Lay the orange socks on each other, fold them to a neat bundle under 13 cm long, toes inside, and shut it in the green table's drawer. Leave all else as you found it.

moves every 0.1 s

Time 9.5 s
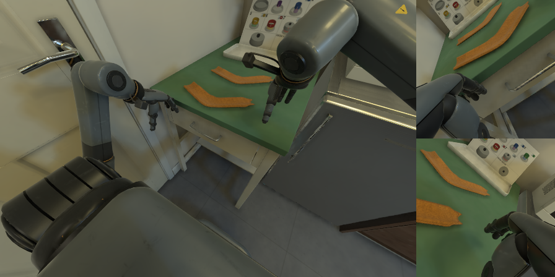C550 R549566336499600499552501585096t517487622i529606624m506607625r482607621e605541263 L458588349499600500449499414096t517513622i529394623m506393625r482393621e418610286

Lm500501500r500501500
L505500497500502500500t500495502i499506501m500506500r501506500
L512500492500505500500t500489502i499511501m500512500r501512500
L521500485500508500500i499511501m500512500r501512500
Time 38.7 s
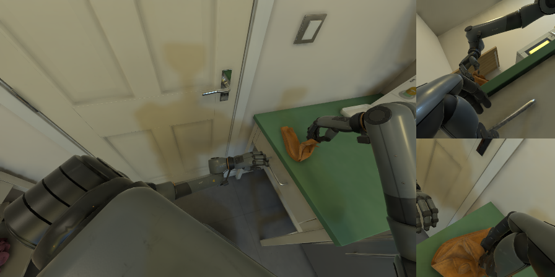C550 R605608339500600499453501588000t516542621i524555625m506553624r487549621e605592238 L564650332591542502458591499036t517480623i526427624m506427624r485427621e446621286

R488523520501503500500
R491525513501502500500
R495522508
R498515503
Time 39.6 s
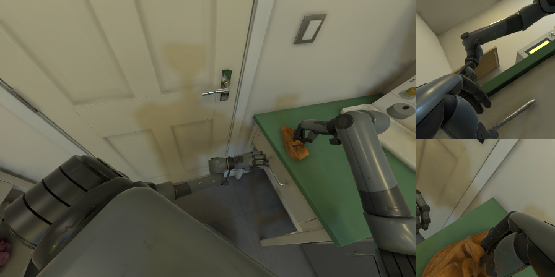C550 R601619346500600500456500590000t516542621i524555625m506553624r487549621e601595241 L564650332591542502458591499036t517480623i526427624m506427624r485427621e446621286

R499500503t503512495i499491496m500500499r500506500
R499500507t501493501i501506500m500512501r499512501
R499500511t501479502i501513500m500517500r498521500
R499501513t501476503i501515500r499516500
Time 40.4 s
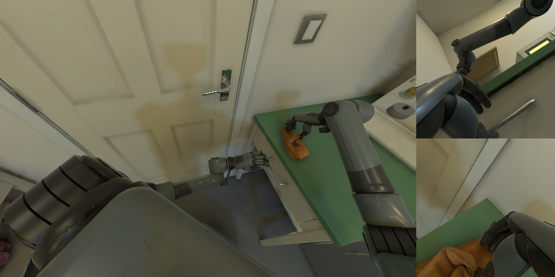C550 R600620359500600499458501591036t517520623i526573625m506573625r485573621e598590252 L564650332591542502458591499036t517480623i526427624m506427624r485427621e446621286

R499495525496514499500
R500492523493524499500
R501490521491529498500
R501491520490530497500
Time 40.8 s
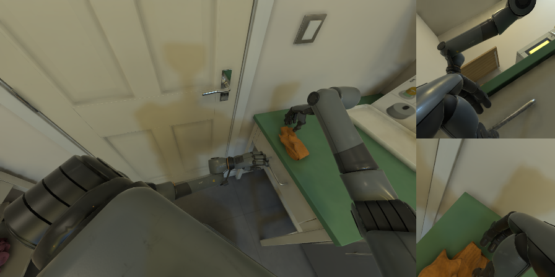C550 R600617367499599489485511598036t517520623i526573625m506573625r485573621e593583263 L564650332591542502458591499036t517480623i526427624m506427624r485427621e446621286

R501498517492525498500
R501506514494520498500
R501513507497511499500
R500516502499504499500
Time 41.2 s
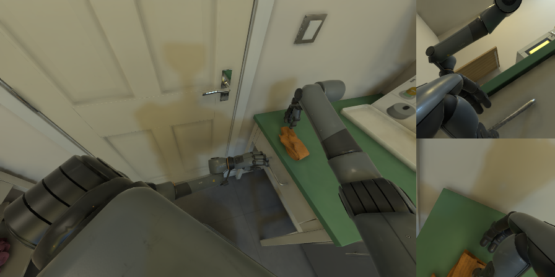C550 R600619372497598479514521597036t517520623i526573625m506573625r485573621e586576271 L564650332591542502458591499036t517480623i526427624m506427624r485427621e446621285

R500517497
R499513495
R499507492
R499504488
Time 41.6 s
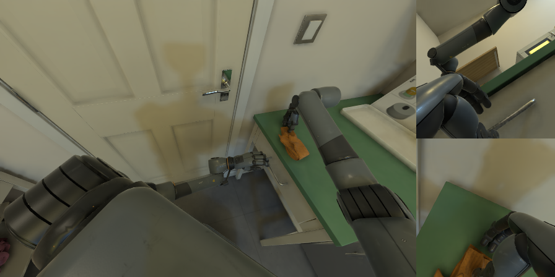C550 R600624370497598480515520597037t517520623i526574625m506573625r485573621e586580269 L564650332591542502458591499036t517480623i526427624m506427624r485427621e446621286

R498504485
R499504485i500498500
Ri500497500
R500504495
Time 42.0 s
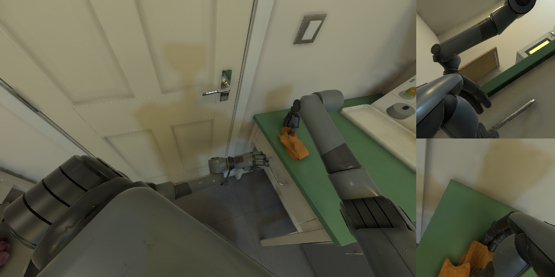C550 R599624367497598481515520597038t517520623i526575625m506573625r485573621e589585265 L564650332591542502458591499036t517480623i526427624m506427624r485427621e446621286

Ri500496500
Ri500495500
R501503499
R502500503499500500500i499494499
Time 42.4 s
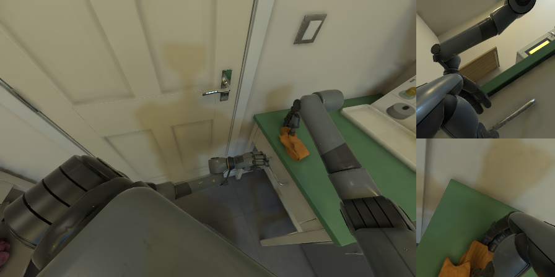C550 R599624367497598480515520597036t517520623i526573625m506573625r485573621e589585265 L564650332591542502458591499036t517480623i526427624m506427624r485427621e446621286

R502493507502500500500
R498481505508500499500i500499500
R492473498514500498500i500502500
R479480489518500497500i500503500
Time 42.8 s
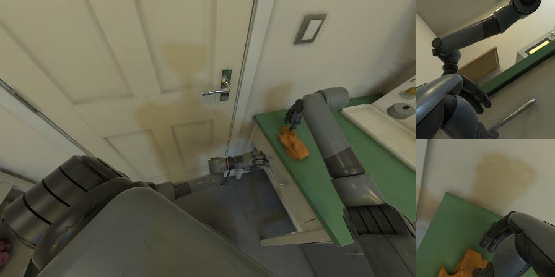C550 R598617368499600491515509598035t517520623i526571625m506573625r485573621e591587261 L564650332591542502458591499036t517480623i526427624m506427624r485427621e446621285

R467490484520499497500
R460498482519499498500
R460503483517500498500
R472513489512500499500
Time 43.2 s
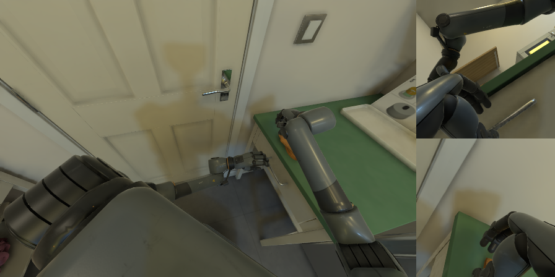C550 R582616362504598521515479597036t517520623i526573624m506573625r485573621e589603246 L564650332591542502458591499036t517480623i526427624m506427624r485427621e446621286

R486521494506500500500
R500519498502500500500
R509513499
R514506498
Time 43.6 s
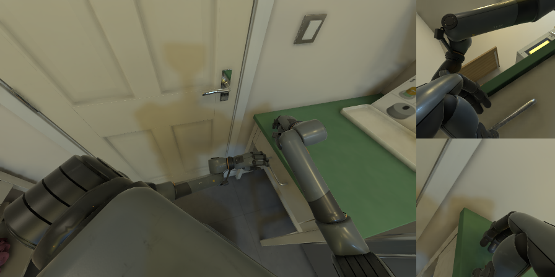C550 R583623361504597524515476596036t517520623i526573624m506573625r485573621e587607241 L564650332591542502458591499036t517480623i526427624m506427624r485427621e446621285

R514500497
R514497496
R514496497
R513491498498500500500
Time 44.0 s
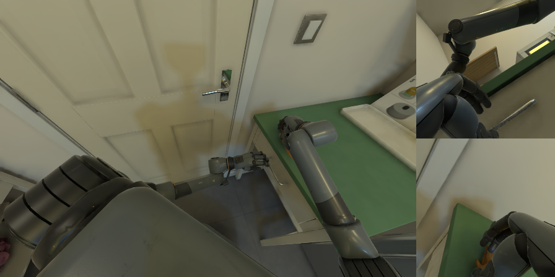C550 R589621360504597524515476596036t517520623i526573624m506573625r485573621e589606239 L564650332591542502458591499036t517480623i526427624m506427624r485427621e446621286

R511485501496500501500e511487509
R511482508490500501500
R513483516484500502500
R516489525480500503500
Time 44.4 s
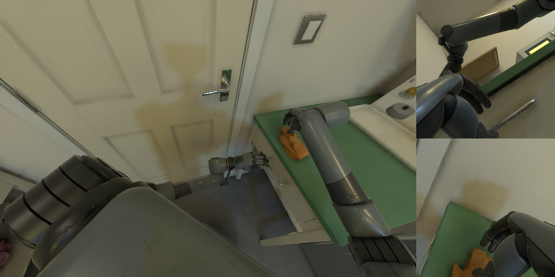C550 R594615364501600507515493599036t517520623i526573624m506573625r485573621e593597249 L564650332591542502458591499036t517480623i526427624m506427624r485427621e446621286

R518499529478500503500
R516508525480500502500
R512514518485500502500
R507518509492500501500
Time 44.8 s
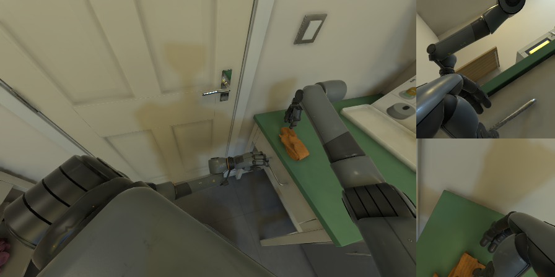C550 R600618372497598481514519597036t517520623i526573624m506573625r485573621e588578269 L564650332591542502458591499036t517480623i526427624m506427624r485427621e446621285

R503517503
R501516497
R500513495
R499508491
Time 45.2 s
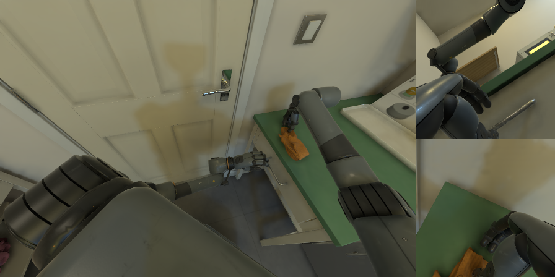C550 R600624371497598480514520597036t517520623i526573624m506573625r485573621e586579270 L564650332591542502458591499036t517480623i526427624m506427624r485427621e446621286

R498503488
R498503486
R498503487
R499503491
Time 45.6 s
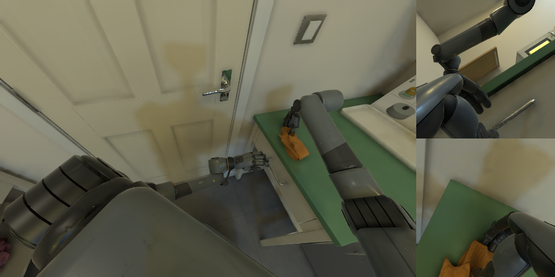C550 R599624367497598481514520597037t517520623i526574624m506573625r485573621e589584265 L564650332591542502458591499036t517480623i526427624m506427624r485427621e446621286

Ri500498501
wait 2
R500504498i500498500
Ri500495500m500498500
R500505498503500499500t500504500i499492499m500495500r500496500
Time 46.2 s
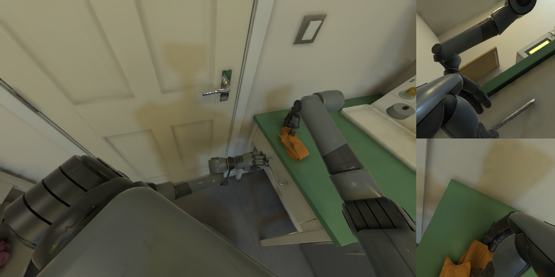C550 R599624366497598481514519597037t517520623i526574625m506573625r485573621e590585264 L564650332591542502458591499036t517480623i526427624m506427624r485427621e446621286

R500507497510500498500m500495500
R500506496509500499500t500504500i499492499m500494500r500496500
R500504496504500500500t500503501i499494500m500494500r500496500
Rt500503500m500494500r500496500
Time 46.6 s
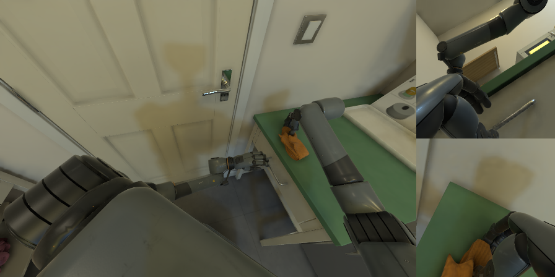C550 R599625366498600492515508599025t517525623i525566625m506566625r485569621e591590258 L564650332591542502458591499036t517480623i526427624m506427624r485427621e446621286

R500503500t500504500i499494500m500494500r500496500
Rt500505500i499493500m500494500r500496500
Ri499492499m500494500r500496500
Rt500505500i499491499m500494500r500496500
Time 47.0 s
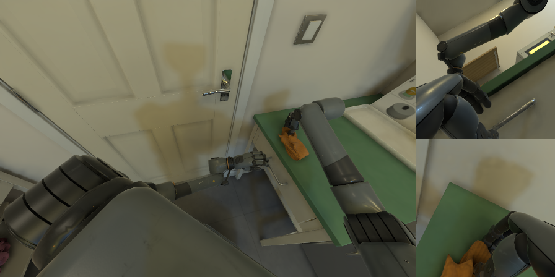C550 R599625366498600492515508599017t517528624i525563626m506560625r486564621e592590258 L564650332591542502458591499036t517480623i526427624m506427624r485427621e447621286

Rt500506500i499491499m500494500r500496500
Rm500494500r500496500
Rt500507499i499493499m500494499r500496500
Rt500508499i499494499m500494499r500496500
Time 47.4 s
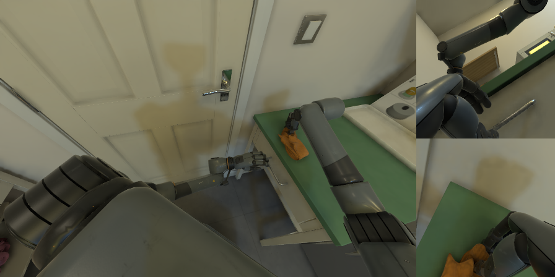C550 R599625366498600491515509599006t517531624i524554625m506553625r486559621e592590258 L564650332591542502458591499036t517480623i526427624m506427624r485427621e447621286

Rt500503499i499494499m500495499r500496500
Rt500511497i500495498m500497498r501492500
Rt502523492i499489495m500494496r501491500
R499497498502500499500t503533487i499484492m500491495
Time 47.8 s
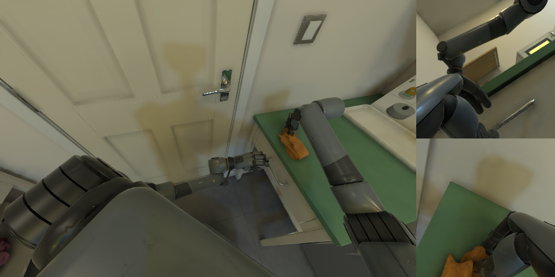C550 R599625366498600491515509598002t517532624i524551625m506550624r487551621e592590258 L564650332591542502458591499036t517480623i526427624m506427624r485427621e447621286

R497488496505500499500t504533487
R494479492507501499500
R492473487506501499500
R490473482503501500500i499483493
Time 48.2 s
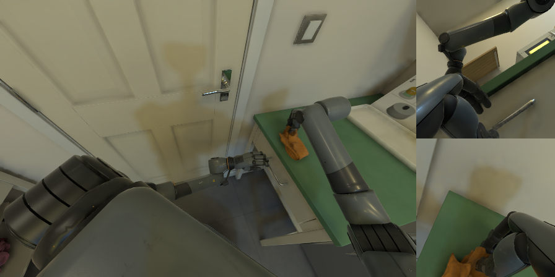C550 R597617363500600499516501599000t516535624i524551625m506551625r487547621e593594253 L564650332591542502458591499036t517480623i526427624m506427624r485427621e446621286

R490476478501502500500m500489494
R492481474500503500500 L506503499
R493484470499503500500t504531487i499482492e508507482 L514506497
R494491467499503500500 L520507496
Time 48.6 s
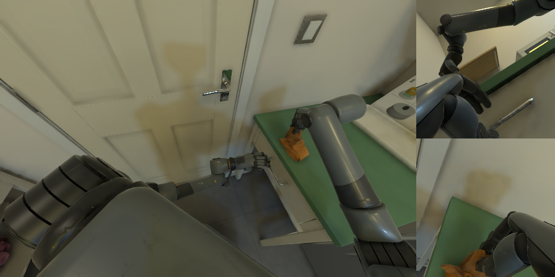C550 R594609353501600501519499598000t516535624i524551625m506551625r487547621e596597246 L566651331591542502458591499036t517480623i526427624m506427624r485427621e449621286

R496498466499503501500 L522508496
R498508469499502501500m500488494 L520508497
R500518474499502500500 L517508498
R501522482 L514506500
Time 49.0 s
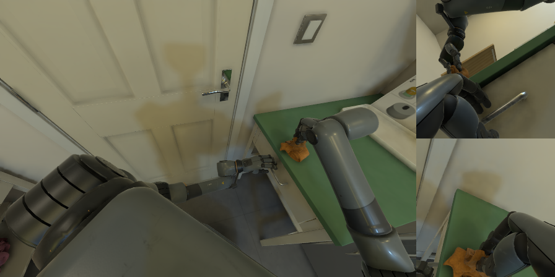C550 R592611339500600501523499597000t516535624i524550625m506551626r487547621e597602235 L576654330591542502458591499036t517480623i526427624m506427624r485427621e458621287

R502520489 L512505500
R501513495 L508504500
R500505499
L503501500r500498501
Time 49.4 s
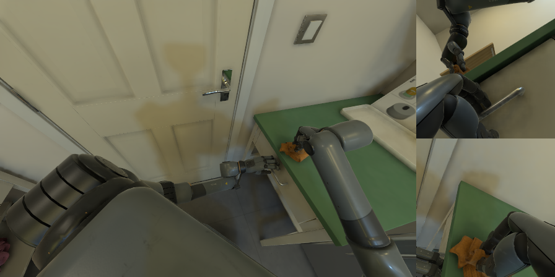C550 R593616336500600500523500597000t516535624i524550625m506551626r487547621e597605231 L579656330591541502459591499036t517480623i526427624m506427624r485429620e462621287

Lr500497501
R501501500
L503501500m500500501r500496501
R502501500
R502501500 L503501500500501501500r500495501
Rt505532486
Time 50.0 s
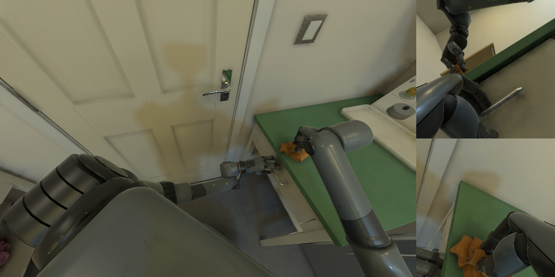C550 R593617336501600500523500597000t516535624i524550625m506551626r487547621e597605230 L579656330591541503459591499036t517480623i526427624m506428625r485429620e462621287

Lr500495502
Lm500498500r500494502
hold
hold
R501501501 L503500500r499493502
hold
hold
Lm500499501
Lr499492502
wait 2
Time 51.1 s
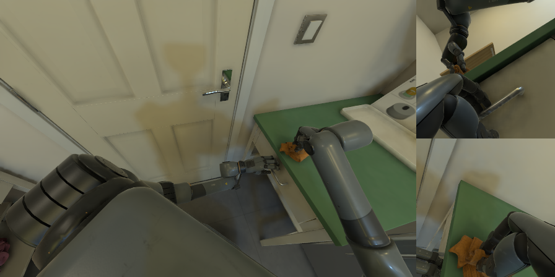C550 R593617336500600500523500597000t515535624i524550625m506551626r487547621e597605231 L579656330591542503458591499036t517480623i526427624m506426625r485428621e462621287

R501492502 Lm500500501r499492502
R502484505 Lm500501500r499491502
R504478512 Lm500500499
R505477520500498500500 Lm500500499
